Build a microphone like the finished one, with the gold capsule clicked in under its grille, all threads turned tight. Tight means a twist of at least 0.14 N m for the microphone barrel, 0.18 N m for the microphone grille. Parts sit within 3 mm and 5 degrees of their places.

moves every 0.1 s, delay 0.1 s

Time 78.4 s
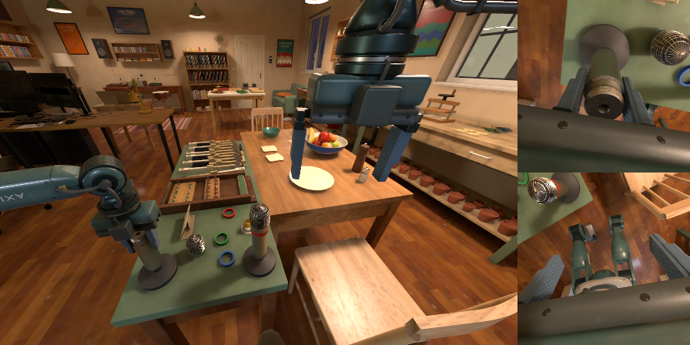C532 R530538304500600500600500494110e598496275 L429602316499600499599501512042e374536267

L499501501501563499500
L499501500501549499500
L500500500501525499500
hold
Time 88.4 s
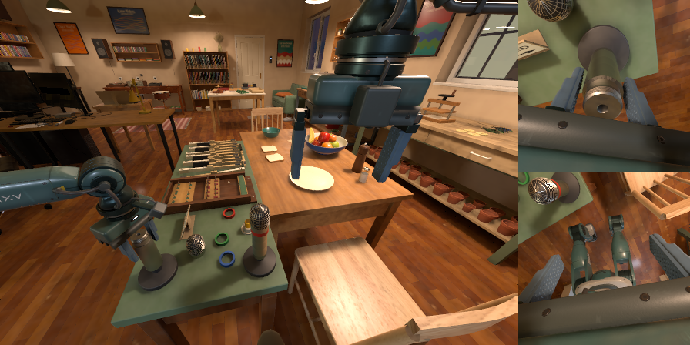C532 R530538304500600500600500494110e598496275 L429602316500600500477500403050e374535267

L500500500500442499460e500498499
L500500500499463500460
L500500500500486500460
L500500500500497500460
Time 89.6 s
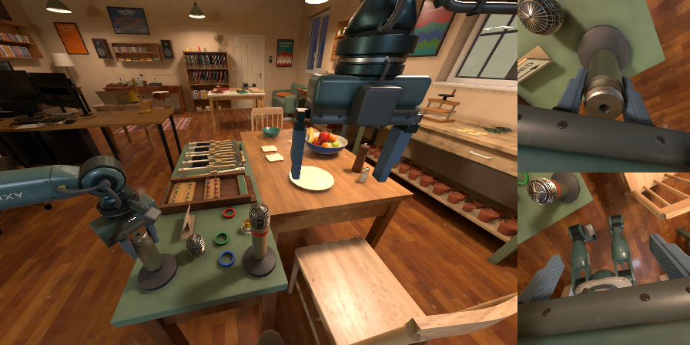C532 R530538304500600500600500494110e598496275 L429602317500600499429500429042e374535267

L500504499501563500500e499501499
L500504499501563500500e499501499
L500504499501563500500e499502499
L499504498501562500500e499503498
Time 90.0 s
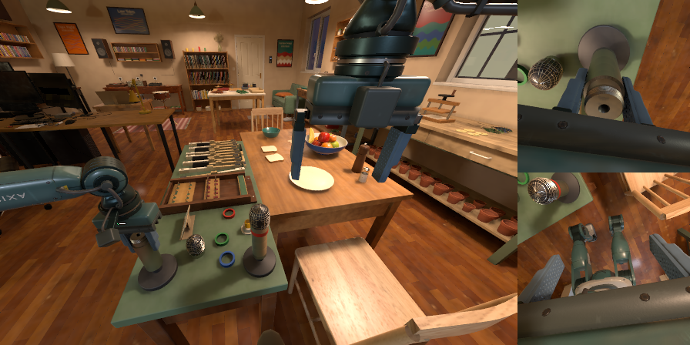C532 R530538304500600500600500494110e598496275 L429603317500600499400500500042e374535267

L499504498501563500500e499501497
L499504498501563500500e499503498
L499504499501563500500e499501498
L498504499501562500500
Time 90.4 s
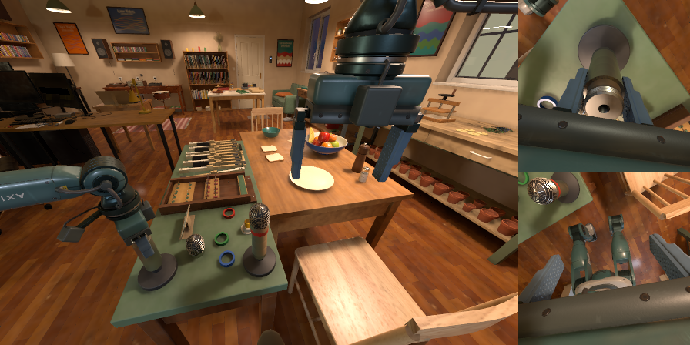C532 R530538304500600500600500494110e598497275 L429603317500600500438500578042e374535267

L498504499501563500500
L498504499501562500500
L498504499501563500500e499501498
L498504500501562500500e499500498
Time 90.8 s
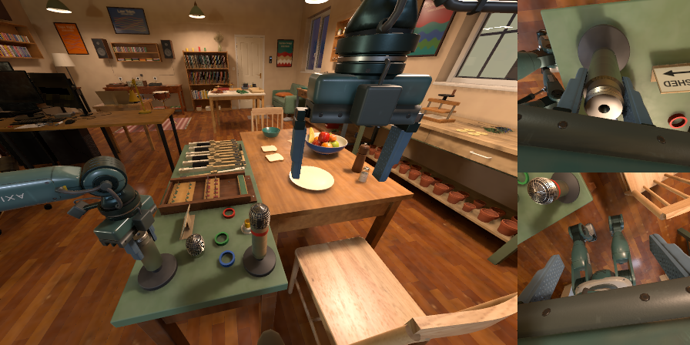C532 R530538304500600500600500494110e598496275 L429602317500600500533500594042e374535267

L498504500501563500500e499501498
L498504500501563500500e499502498
L498504500501562500500
L499504501501562500500
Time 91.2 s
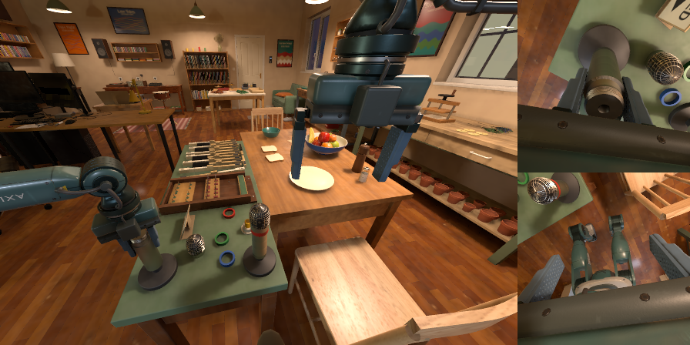C532 R530538304500600500600500494110e598496275 L429602316500600500595501532042e374535267

L499504501501562500500
L499502501501562499500e499500498
L499501501501558499500
L500500501501538499500
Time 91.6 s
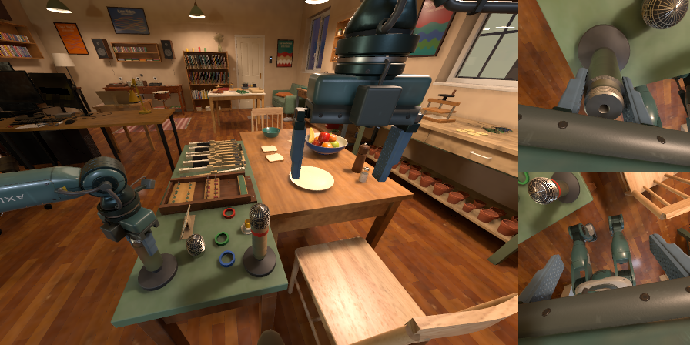C532 R530538304500600500600500494110e598496275 L429603316499600500586500449042e374536267

hold
L500500500
hold
L500500500500500499510
L500500500500500499509
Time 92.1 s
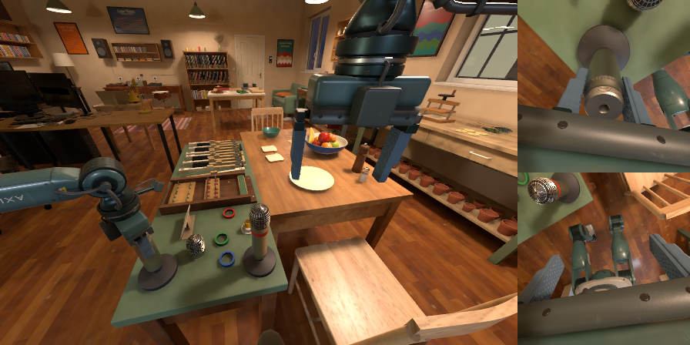C532 R530538304500600500600500494110e598496275 L429603316499600500578500438042e374536267

hold
hold
L500500500501496500500
L500500500500476500500
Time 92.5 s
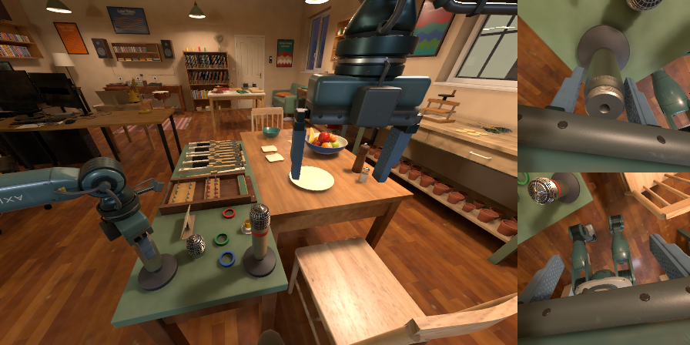C532 R530538304500600500600500494110e598496275 L429603316500600500579500438051e374536266

L500500500500454500500
L500501500500442500500e501499501
L500500500500440500500
L500500500499440499500
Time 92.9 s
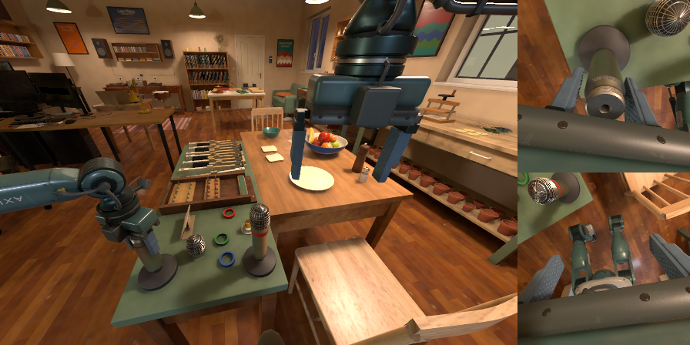C532 R530538304500600500600500494110e598496275 L429603316500600500600500499051e374536267

L500500500499439499500e500498500
L500500500500440500500
L500500500500440500500
L500501500500439500500
